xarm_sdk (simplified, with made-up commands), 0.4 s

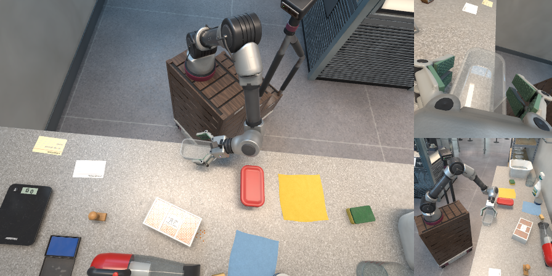R 617 318 58, 55 -61 -58, -75 -67 0, 110. Camera 855 558 971, -31 -26 -92, -75 65 7
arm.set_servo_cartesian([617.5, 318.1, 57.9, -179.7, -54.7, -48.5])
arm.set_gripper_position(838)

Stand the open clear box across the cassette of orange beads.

arm.set_servo_cartesian([617.3, 318.0, 61.3, -179.6, -54.7, -48.5])
arm.set_gripper_position(660)
